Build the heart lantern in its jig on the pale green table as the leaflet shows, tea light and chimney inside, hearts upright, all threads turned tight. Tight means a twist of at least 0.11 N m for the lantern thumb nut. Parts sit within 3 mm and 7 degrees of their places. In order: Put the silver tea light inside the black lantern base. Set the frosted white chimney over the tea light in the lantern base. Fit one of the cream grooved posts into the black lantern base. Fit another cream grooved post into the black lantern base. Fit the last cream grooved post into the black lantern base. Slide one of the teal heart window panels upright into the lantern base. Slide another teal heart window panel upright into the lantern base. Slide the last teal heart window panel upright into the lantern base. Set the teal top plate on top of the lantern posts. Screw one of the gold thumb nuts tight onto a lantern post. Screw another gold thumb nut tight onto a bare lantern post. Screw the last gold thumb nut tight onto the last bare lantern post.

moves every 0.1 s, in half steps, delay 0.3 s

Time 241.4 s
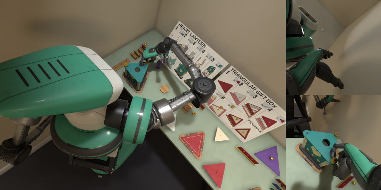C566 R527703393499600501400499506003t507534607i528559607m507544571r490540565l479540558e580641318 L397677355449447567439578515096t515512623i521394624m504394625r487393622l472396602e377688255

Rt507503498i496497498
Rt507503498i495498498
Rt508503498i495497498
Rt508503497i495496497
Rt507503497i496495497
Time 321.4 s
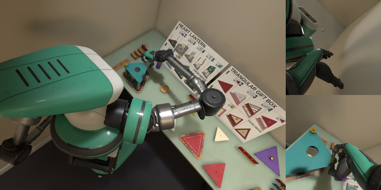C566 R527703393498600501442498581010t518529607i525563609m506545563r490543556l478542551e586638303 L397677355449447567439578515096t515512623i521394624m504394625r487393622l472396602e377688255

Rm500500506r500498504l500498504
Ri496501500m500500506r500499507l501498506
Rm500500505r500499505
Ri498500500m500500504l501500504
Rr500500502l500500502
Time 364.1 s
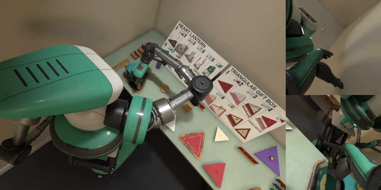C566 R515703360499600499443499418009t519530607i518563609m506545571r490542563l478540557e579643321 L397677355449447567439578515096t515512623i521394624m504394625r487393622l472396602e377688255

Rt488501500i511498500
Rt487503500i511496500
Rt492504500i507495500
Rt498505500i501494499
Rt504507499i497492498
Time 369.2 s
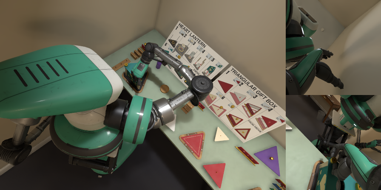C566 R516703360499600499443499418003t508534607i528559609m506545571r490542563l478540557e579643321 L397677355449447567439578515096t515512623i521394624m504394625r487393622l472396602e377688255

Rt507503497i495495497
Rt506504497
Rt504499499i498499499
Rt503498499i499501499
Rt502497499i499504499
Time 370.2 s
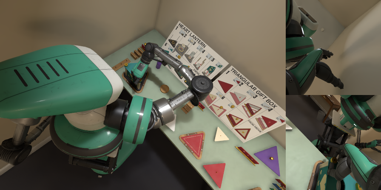C566 R516703360499600499443499418012t520529606i518566608m506545571r490542563l478540557e579643321 L397677355449447567439578515096t515512623i521394624m504394625r487393622l472396602e377688255

Rt497505500i502494499
Rt502507499i497493498
Rt505507499i496493498
Ri496495499
Rt505503499
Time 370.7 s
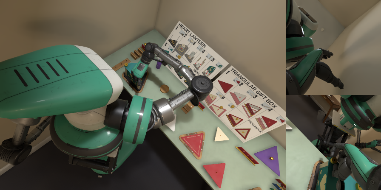C566 R516703360499600499443499418006t506532606i530561608m506545571r490542563l478540557e579643321 L397677355449447567439578515096t515512623i521394624m504394625r487393622l472396602e377688255

Rt505503498i495497498
Rt506502498
Rt507503498i495497497
Rt508502498i495496498
Rt508503498i495495498
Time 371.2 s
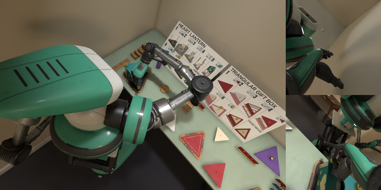C566 R516703360499600499443499418003t509534607i527559609m506545571r490542563l478540557e579643321 L397677355449447567439578515096t515512623i521394624m504394625r487393622l472396602e377688255

Rt507503498i496494498
hold
Rt503498499i498500499
Rt502497499i499503499
Rt501497499i499504499
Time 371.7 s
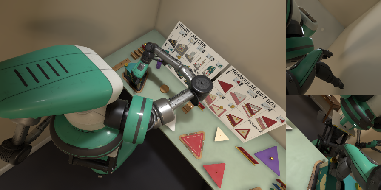C566 R516703361499600499443499418007t517532607i519563609m506545571r490542563l478540557e579643321 L397677355449447567439578515096t515512623i521394624m504394625r487393622l472396602e377688255

Rt496498500i503503500
Rt491500500i508500500
Rt487502500i512496500
Rt488503500i510495500
Rt495504500i505494500
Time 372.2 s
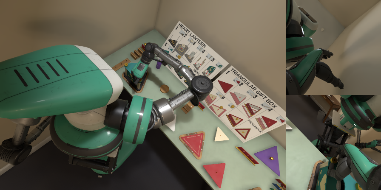C566 R516703360499600499443499418013t519528606i518567608m506545571r490542563l478540557e579643321 L397677355449447567439578515096t515512623i521394624m504394625r487393622l472396602e377688255

Rt501506500i499494499
Rt505508499i496493498
Rt506506499i496494498
hold
Rt505503498i496496498
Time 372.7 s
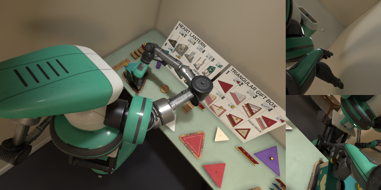C566 R516703360499600499443499418005t506532607i530560608m506545571r490542563l478540557e579643321 L397677355449447567439578515096t515512623i521394624m504394625r487393622l472396602e377688255

Rt505503498i495497498
Rt507502498i494497498
Rt507502498i494497497
Rt508503498i495496497
Rt507503497i495495497
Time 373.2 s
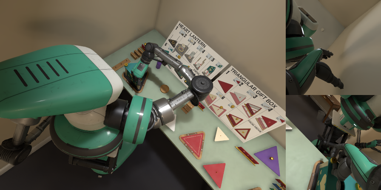C566 R516703360499600499443499418003t509534607i527560609m506545571r490542563l478540557e579643321 L397677355449447567439578515096t515512623i521394624m504394625r487393622l472396602e377688255

Rt506504497
Rt503498499i498499499
Rt502498500i500502500
Rt502497500i500504500
Rt499498500i502503500
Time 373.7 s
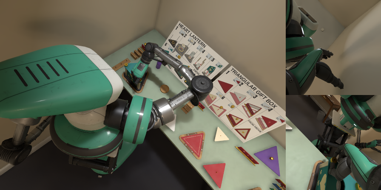C566 R516703361499600499443499418007t518532607i518563609m506545571r490542563l478540557e579643321 L397677355449447567439578515096t515512623i521394624m504394625r487393622l472396602e377688255

Rt493499500i506501500
Rt488501500i511497500
Rt487503500i511495500
Rt492504499i507495499
Rt498505499i501494498
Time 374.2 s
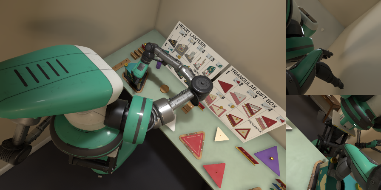C566 R516703360499600499443499418012t518528607i520567609m506545571r490542563l478540557e579643321 L397677355449447567439578515096t515512623i521394624m504394625r487393622l472396602e377688255

Rt503507499i496493498
Rt505507499i496493498
Rt504504500i496495499
Rt505503499
Rt505503498i495497498
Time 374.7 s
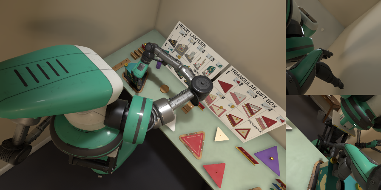C566 R516703360499600499443499418003t507534606i529559607m506545571r490542563l478540557e579643321 L397677355449447567439578515096t515512623i521394624m504394625r487393622l472396602e377688255

Rt507502498i495497498
Rt507502498i494497497
Rt508502498i495496498
Rt507503498i495495498
Rt507503498
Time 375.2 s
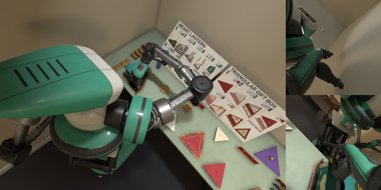C566 R516703360499600499443499418004t511534607i525561609m506545571r490542563l478540557e579643321 L397677355449447567439578515096t515512623i521394624m504394625r487393622l472396602e377688255

hold
Rt503498499i499501499
Rt502497499i499504499
Rt500497499
Rt495498500i504502500
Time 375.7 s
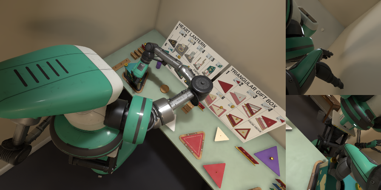C566 R515703360499600499443499418008t519531607i518563609m506545571r490542563l478540557e579643321 L397677355449447567439578515096t515512623i521394624m504394625r487393622l472396602e377688255

Rt490500500i510499500
Rt487502500i513496500
Rt490504500i509495500
Rt496505500i503494499
Rt501507500i497493499
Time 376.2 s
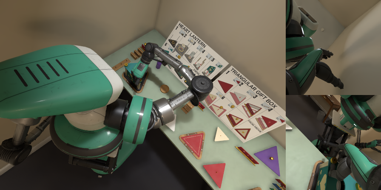C566 R516703360499600499443499418012t513528606i524566608m506545571r490542563l478540557e579643321 L397677355449447567439578515096t515512623i521394624m504394625r487393622l472396602e377688255

Rt504507499i495492498
Rt505505499
Ri497496498
Rt505503499i496497498
Rt506503498i495497498
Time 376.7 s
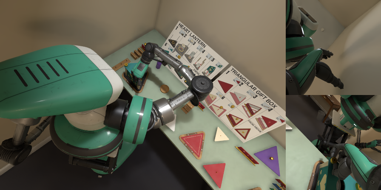C566 R516703360499600499443499418002t507534607i528559608m506545571r490542563l478540557e579643321 L397677355449447567439578515096t515512623i521394624m504394625r487393622l472396602e377688255

Rt507502498i494497498
Rt508503498
Rt508503497i495495497
Rt507503497i496494497
Rt506504497i497494497
Rt503498499i499499499
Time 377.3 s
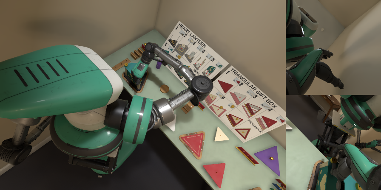C566 R516703361499600499443499418006t513533607i523562609m506545571r490542563l478540557e579643321 L397677355449447567439578515096t515512623i521394624m504394625r487393622l472396602e377688255

Rt502497499i500503499
Rt501497500
Rt497498500i502503500
Rt492500500i507500500
Rt487502500i511497500
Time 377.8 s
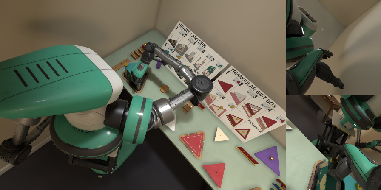C566 R515703360499600499443499418010t519530606i518564609m506545571r490542563l478540557e579643321 L397677355449447567439578515096t515512623i521394624m504394625r487393622l472396602e377688255

Rt488503500i511496500
Rt493504500i505495500
Rt500506499i500494499
Rt504507499i496492498
Rt506506499i496494498
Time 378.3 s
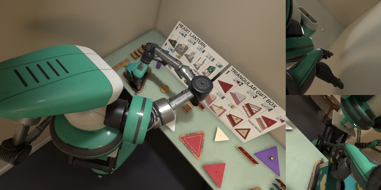C566 R516703360499600499443499418010t508530606i528564608m506545571r490542563l478540557e579643321 L397677355449447567439578515096t515512623i521394624m504394625r487393622l472396602e377688255

hold
R500500500t505503499i496496498
Rt505503499i495496498
Rt507502498i495497498
Rt508502498i495497498
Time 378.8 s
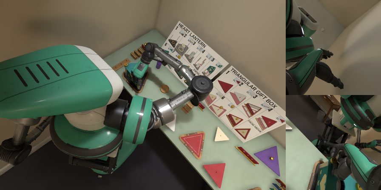C566 R516703360499600499443499418002t508534607i528559608m506545571r490542563l478540557e579643321 L397677355449447567439578515096t515512623i521394624m504394625r487393622l472396602e377688255

Rt508503498i495496498
Rt507503498i495495497
Rt506503497
Rt504499499i498499499
Rt503498499i499501499
